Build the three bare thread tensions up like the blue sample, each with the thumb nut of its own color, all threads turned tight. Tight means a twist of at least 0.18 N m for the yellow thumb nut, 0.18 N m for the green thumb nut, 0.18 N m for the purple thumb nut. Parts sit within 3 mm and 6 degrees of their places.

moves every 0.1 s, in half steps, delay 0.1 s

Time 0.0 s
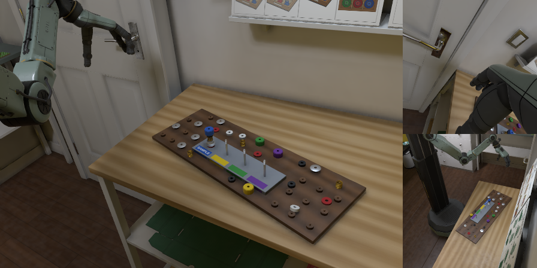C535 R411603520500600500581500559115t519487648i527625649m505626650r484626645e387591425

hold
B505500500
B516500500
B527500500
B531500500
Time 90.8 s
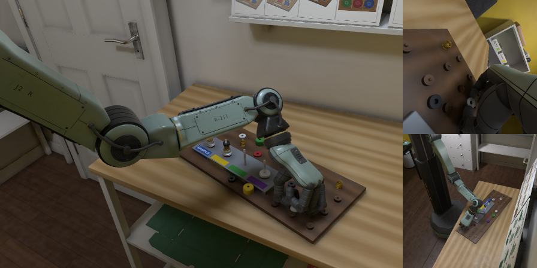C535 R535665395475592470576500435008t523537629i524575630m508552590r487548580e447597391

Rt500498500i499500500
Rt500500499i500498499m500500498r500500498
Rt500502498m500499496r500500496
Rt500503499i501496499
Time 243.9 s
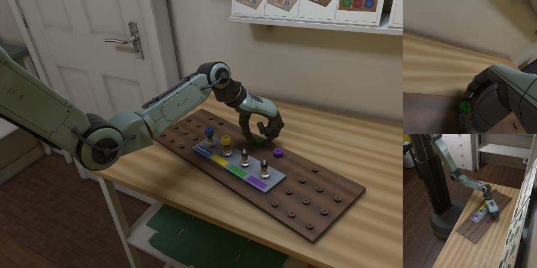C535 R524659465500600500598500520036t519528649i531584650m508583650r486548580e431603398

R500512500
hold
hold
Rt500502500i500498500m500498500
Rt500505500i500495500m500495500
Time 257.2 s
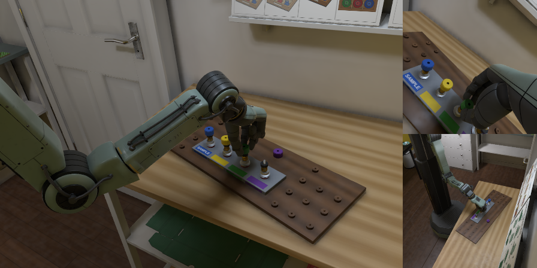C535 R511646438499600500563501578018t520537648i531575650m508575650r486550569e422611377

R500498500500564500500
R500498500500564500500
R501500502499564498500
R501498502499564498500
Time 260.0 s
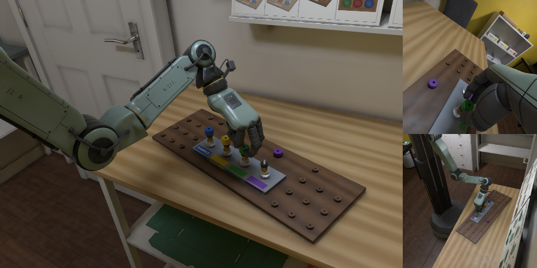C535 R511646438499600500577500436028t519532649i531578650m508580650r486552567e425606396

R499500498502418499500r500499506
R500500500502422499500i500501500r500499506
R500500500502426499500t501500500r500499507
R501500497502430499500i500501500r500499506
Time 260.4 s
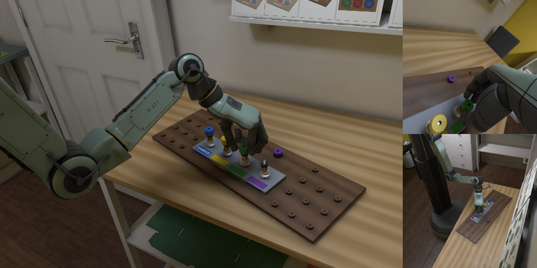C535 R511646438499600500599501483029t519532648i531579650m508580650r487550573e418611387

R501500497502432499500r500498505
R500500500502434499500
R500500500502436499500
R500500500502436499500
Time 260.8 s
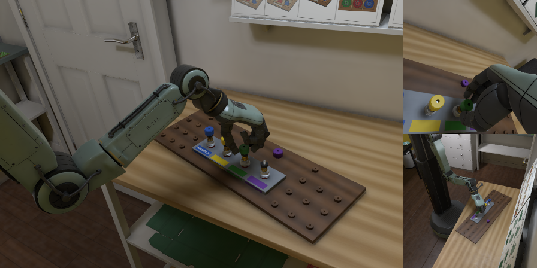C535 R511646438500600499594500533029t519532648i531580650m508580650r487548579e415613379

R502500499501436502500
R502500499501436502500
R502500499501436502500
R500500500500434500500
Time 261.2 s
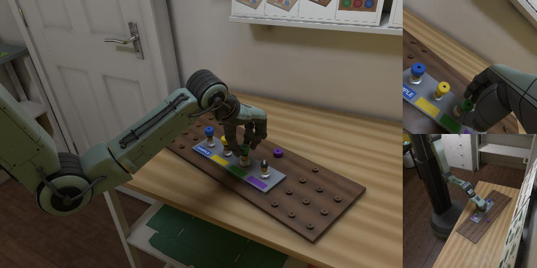C535 R511646438500600500567500574029t519532648i531580650m508580650r487548579e418612377

R500500500500432500500
R500500500501428502500
R502500499501424502500
R502500499501420502500
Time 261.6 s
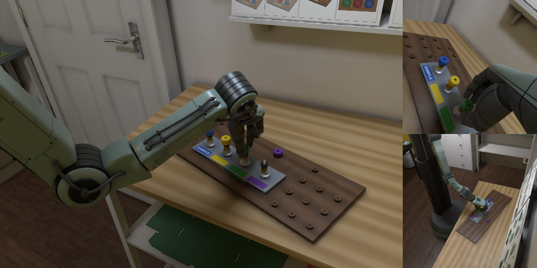C535 R511646438501600500520500598029t519532648i531580650m508580650r487548579e429609378

R502500499499416503500
R502498499498412501500
R501498502498412501500
R499500503498414501500
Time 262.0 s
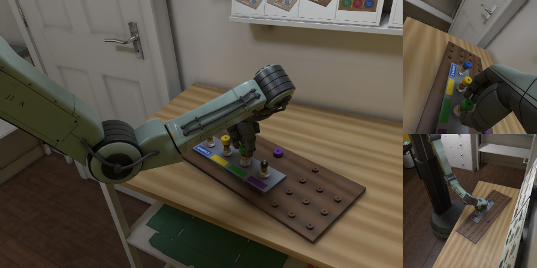C535 R511646438501600500457500590029t519532648i531580650m508580650r487548579e446600383

R500498500498434501500t500503500i500497500m500496500
R500498500499470503500t500504500i500496500m500495500
Rt500504500i500496500m500495500
Rt500504500i500496500m500495500
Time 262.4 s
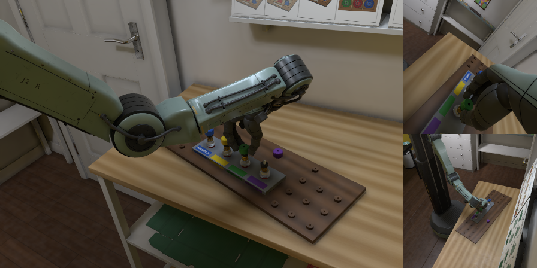C535 R511646438500600501427499568023t520534648i531577650m508576650r487548579e457590390

R499500498499502498500t500499500i500495500m500500499
R500500500499504498500t500501500i499500500m500498499
R500500500500524500500t501508498i499498499m500495498r500500499
R499500498500556500500t502515496i499495498m500492497r500500496
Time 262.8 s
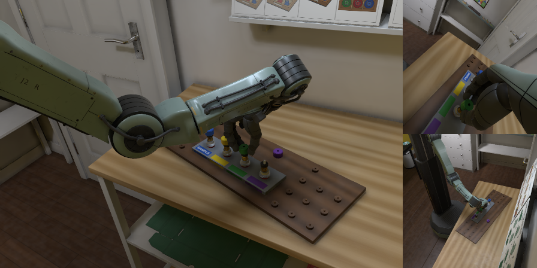C535 R511646438500600500429500571022t519534649i531576650m508575650r487548579e456591390

R499500498500578500500t502515496i499494498
R499500498500586500500i499494498r500500496
R499500498500588500500t502516496i499492498m500491497r500500497
R497500499502586499500t502518495r500500497
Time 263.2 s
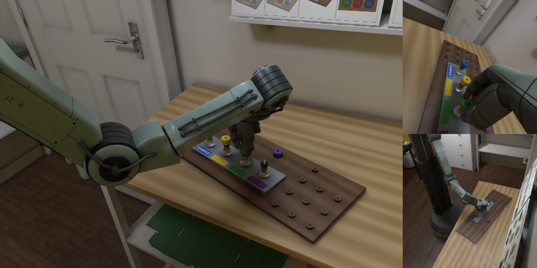C535 R511646438499600499488500599019t519537648i531575650m508575650r487548574e440603381

R498500501502582499500r500501497
R498500501500578500500i498492497m500491496r500501497
R498500501499574498500r500501497
R498500501499572498500
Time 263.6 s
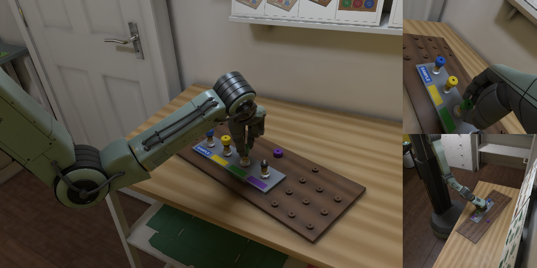C535 R511646438499600500540500592019t519537648i531575650m508574650r487549571e428609378

R498500501499568498500r500501498
R498500501499566498500
R500500500500564500500
R500500500500564500500r500502499
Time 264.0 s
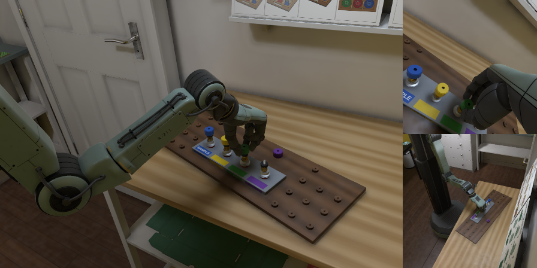C535 R511646438499600500583500555019t519537648i531575649m508574650r487550568e416613377

R499500503499564498500
R499500503499564498500
R501500502499564498500
R501500502497566499500
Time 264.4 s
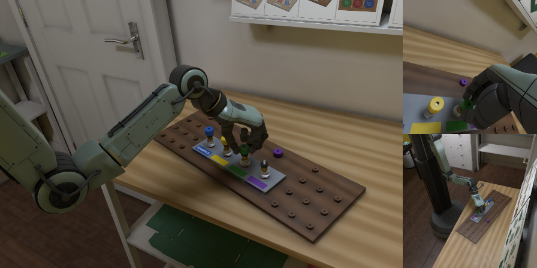C535 R511646438500600501599500515019t519537648i531575649m508574650r487552567e414613379

R501500502498570501500
R501500502498572501500
R501500502498574501500
R501500502498578501500
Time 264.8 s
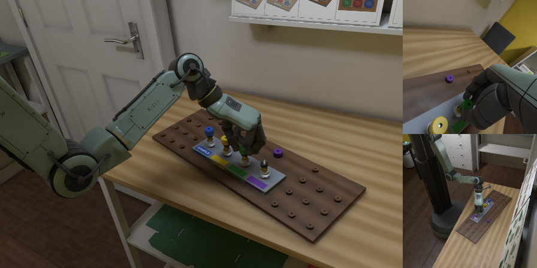C535 R510646438500600501593500463018t519537648i531575649m508574649r487552567e418610387

R501500502498582501500
R503500501498586501500
R503498501498580501500
R503498501498550501500
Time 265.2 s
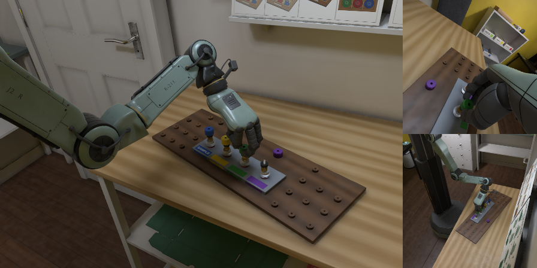C535 R511646438501600501548500412019t519537648i531575649m508574649r487552567e431601403

hold
R502498499
hold
Rt503514496i499494499m499494498
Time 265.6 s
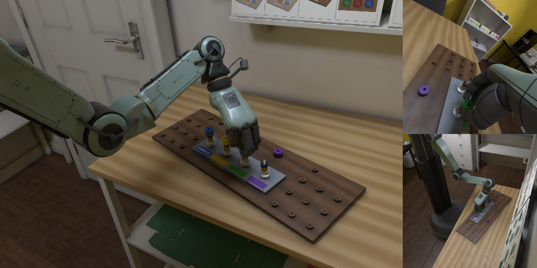C535 R511646438501600500541500409019t519536648i531575649m508574650r487552567e433600404

Rt501505499i500498500m500498500
Rt500499500i500501500m501500500
R502500499499498503500m501501500
hold
R500500500500496500500t500500499i500501500m500501500
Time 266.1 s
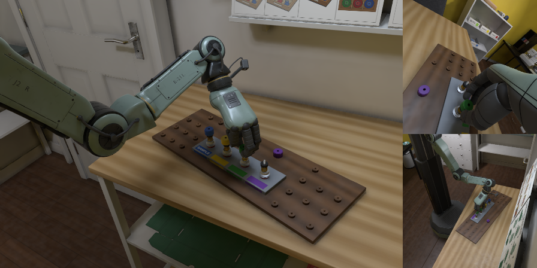C535 R511646438500600500541500409022t519534649i531576650m509575650r487552567e433599404

R500500500500490500500t500498500i500503500m500503500
R500500500500462500500t500498500m499503499
R500500500500432500500i500501500
R497500499500418500500i500501500m500502500r500498504
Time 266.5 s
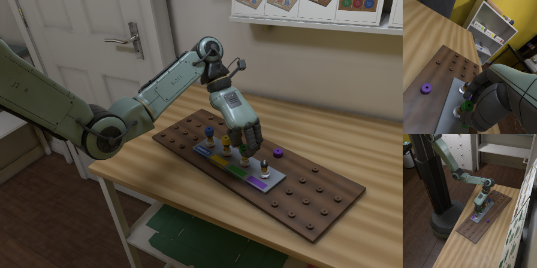C535 R511646438500600500553500415027t518532649i531578649m508578650r487552567e431602402

R497500499502416499500t501500500r500499506
R499500498502418499500i500501500r500499506
R501500497502422499500i500501500r500499506
R500500500502426499500r500498505
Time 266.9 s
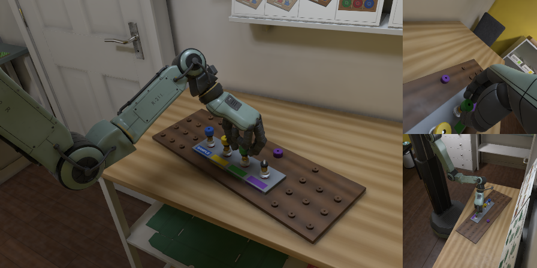C535 R511646438499600500595501469028t519532649i531579649m508580650r487550574e418611387

R500500500502430499500r500498505
R499500498502434499500r500499503
R499500498502436499500
R502500499502436499500
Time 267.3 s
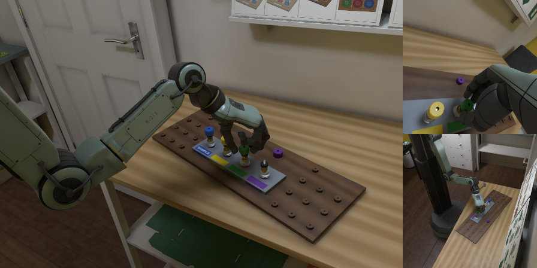C535 R511646438500600500599501515029t519532649i531580649m508580650r487548579e415612381

R502500499500436500500
R502500499500436500500
R500500500503436501500
R500500500503436501500
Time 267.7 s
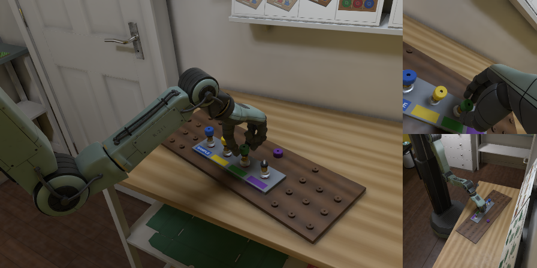C535 R511646438500600499580500559029t519532649i531580650m508580650r487548580e416612377

R502500499500434500500
R502500499500432500500
R500500500501428502500
R500500500499424503500
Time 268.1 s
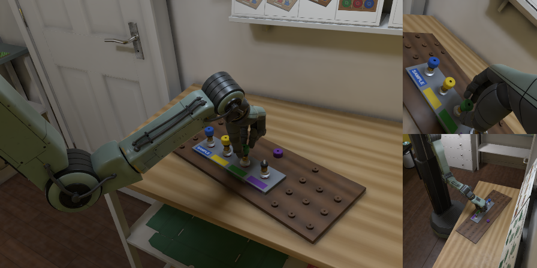C535 R511646438501600500542500591029t519532649i531580650m508580650r487548580e425610378

R502500499498422501500
R502500499500416500500
R500500500499412503500
R502498499499414503500
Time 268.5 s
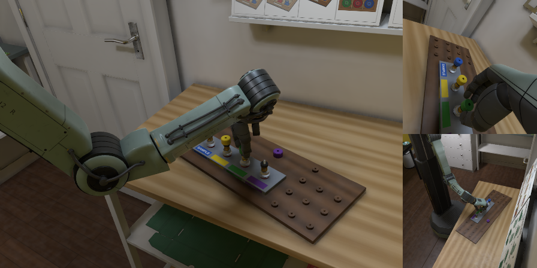C535 R511646438501600501474500597029t519532649i531580650m508580650r487548580e445600383

R501498502498414501500
R498498501498434501500t500503500i500498500m500497500
R498498501498470501500t500505500i500496500m500495500
Rm500495500
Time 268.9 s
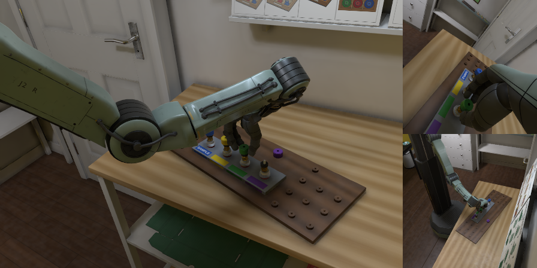C535 R511646438500600501430500571028t519532649i531579650m508579650r487548580e456592389

Rt500501500i500496500m500495500
R500500500500502500500t500499500i500496500m500500499
R500500500500504500500t500501499i499501500m500499499
R502500499500524500500t501509498i499498499m500496498r500500499
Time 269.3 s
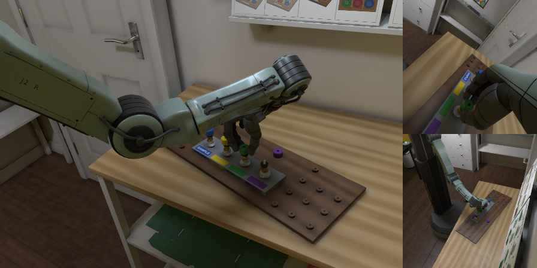C535 R511646438500600500428500570022t519534649i531575650m508576650r487548580e456591389

R502500499500556500500t502515497i499496499m499493498r500500496
R499500498500578500500t501514497i499494499
R497500499500586500500i499493498m500493498r500500496
R497500499500588500500t502515495i499492497m500491497r500500497
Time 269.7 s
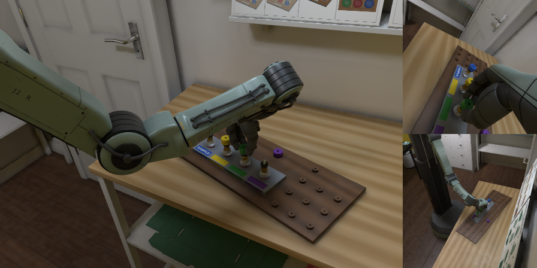C535 R511646438500600500466500594019t519537648i531576650m508575650r487548576e444601383

R498500501500586500500t503517494i499491497r500500497
R498500501502582499500t503517495r500501497
R498500501501578497500i498492498r500501497
R498500501499572498500t503518495r500501497
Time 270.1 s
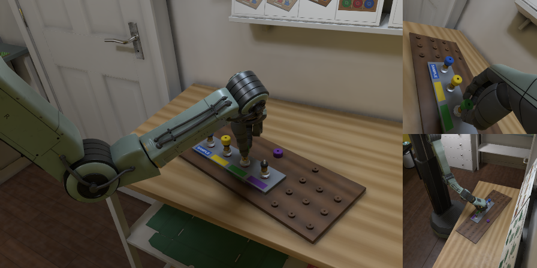C535 R511646438499600500528500596018t519537648i531575649m508574650r487549572e427609378

R500500500499570498500
R500500500499568498500r500501498
R498500501499566498500
R500500500500564500500
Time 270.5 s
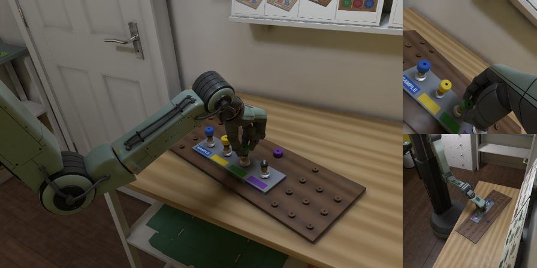C535 R511646438500600500573500568018t519537648i531575650m508574650r487550569e417612377

R501500502500562500500r500501499
R501500502499564498500
R501500502499564498500
R501500502500564500500
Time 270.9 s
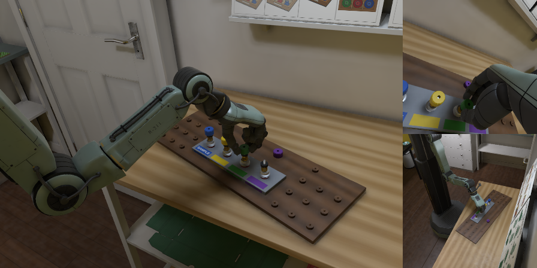C535 R511646438500600501596500526018t519537648i531575650m508574650r487551568e414613380

R501500502498566501500
R501500502498570501500
R501500502498574501500
R501500502498576501500
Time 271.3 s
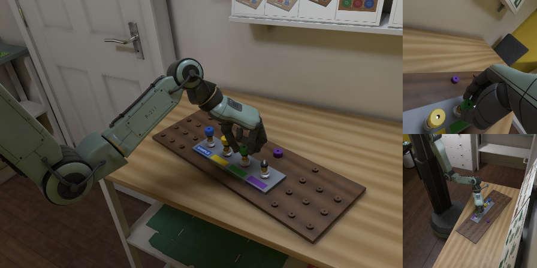C535 R511646438500600501597500475018t519537648i531575650m508574650r487551568e418610387

R503500501498580501500
R503500501498584501500
R503500501499584503500
R502500499499576503500
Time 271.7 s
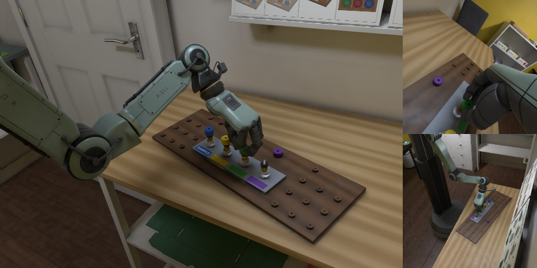C535 R511646438501600500571500429018t518537648i531574650m508574650r487551568e426605397

R502500499498546501500
R502500499498516501500
hold
hold
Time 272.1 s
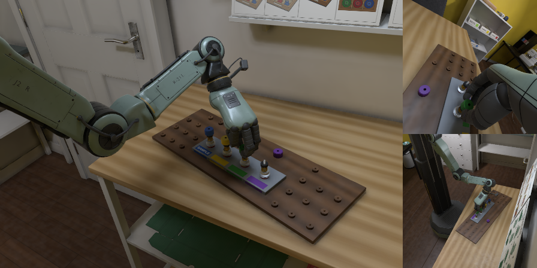C535 R511646438501600500541499409018t518537648i530574650m508574650r487551568e433600404

Rt503513497i499495498m500495498
R502500499501498502500t501504499i500499499m500498499
Rt500499500i500501500m500501500
R500500500501496502500
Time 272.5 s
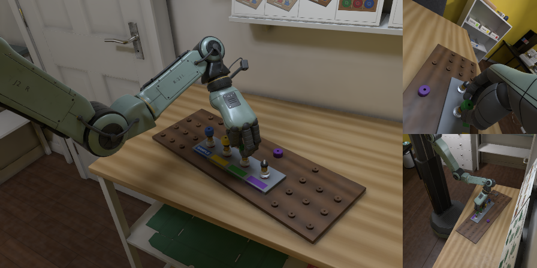C535 R511646438501600500541500409020t518535649i531575649m508574650r487551568e433600404

Ri500501500m500501500
R500502500499490503500t500500499i500501500m500501500
R500500500498462501500t500497500i500503500m500504500
R500500500500432500500t500497500i500503500m500504500
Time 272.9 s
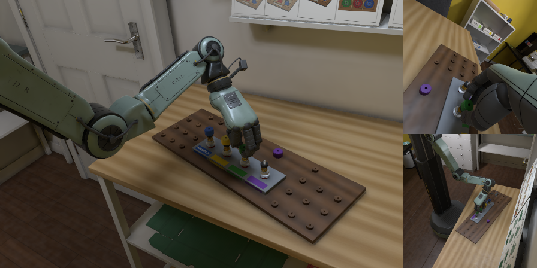C535 R511646438500600500548500412023t518534648i531576650m508576650r487551568e433600404

R499500498502418499500
R498500497502416499500t501500500m500502500r500498505
R499500498500418500500i500501500m500501500r500499506
R500500500500422500500r500499506
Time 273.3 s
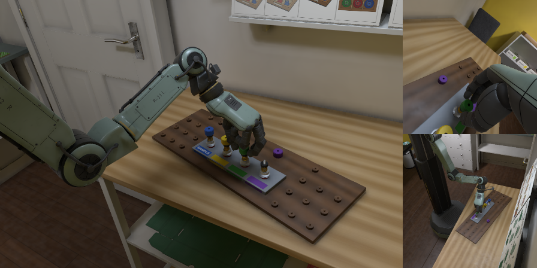C535 R511646438500600500590500456029t518532648i531579650m508580650r487550571e422608392

R500502500502426499500t501500500r500499506
R499502498502430499500r500499506
R499500498502434499500r500499504
R500500500502434499500
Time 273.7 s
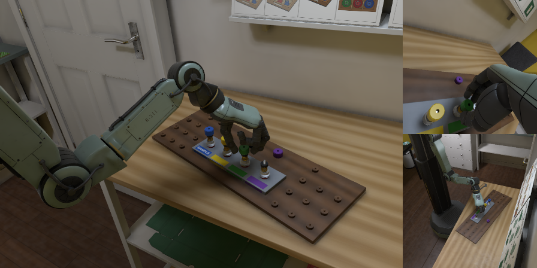C535 R511646438500600499600500509029t519532648i531580650m508580650r487549579e415612382

R500500500503436501500
R502500499501436502500
R502500499500436500500
R502500499502436499500
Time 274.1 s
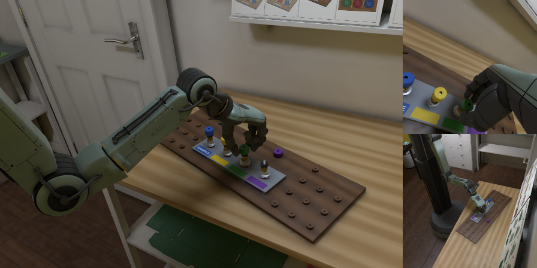C535 R511646438500600499580500560029t519532648i531580650m508580650r487548579e416612377

R500500500501434502500
R500500500501434502500
R502500499501432502500
R502500499501428502500
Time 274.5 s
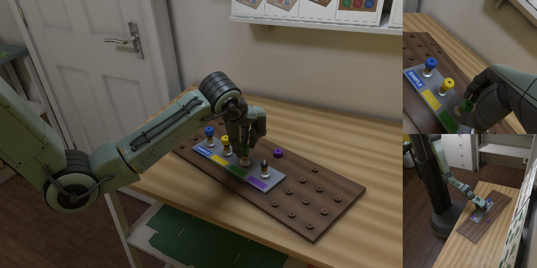C535 R511646438500600500547500588029t519532648i531580650m508580650r487548579e422611377

R502500499501424502500
R500500500498420501500
R500500500498416501500
R500500500499412503500
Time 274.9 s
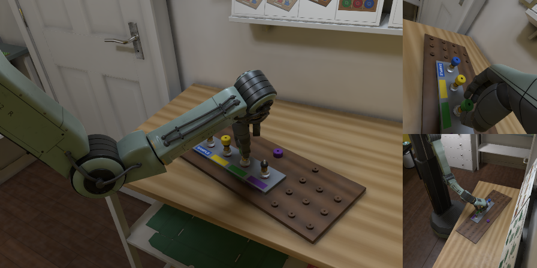C535 R511646438501600500489500599029t519532648i531580650m508580650r487548579e437605380

R502498499499412503500
R500498500498414501500
R498498501498434501500t500503500i500498500m500496500
Rt500504500i500496500m500495500
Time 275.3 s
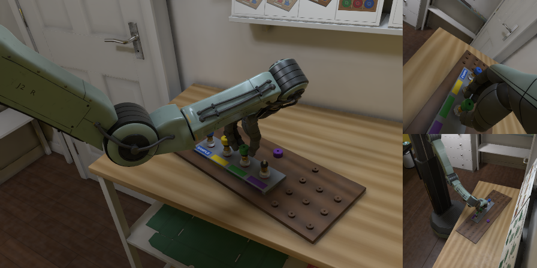C535 R511646438501600501432500573029t519532648i531580650m508580650r487548579e454594387

Rt500504500m500495500
Rt500504500i500496500m500495500
R500500500500502500500t500499500i500496500m500500499
Ri500499500m500500499
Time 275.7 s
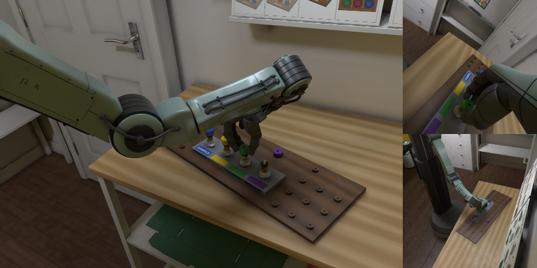C535 R511646438500600500427500569021t519535649i531575650m508576651r487548579e457591390

R500500500500522500500t501508498i499498499m500495498r500500499
R502500499500556500500t502514497i499496499m500492498r500500496
R501500497500578500500t502512497i499496499
R499500498500586500500t501513497i499494498r500500496
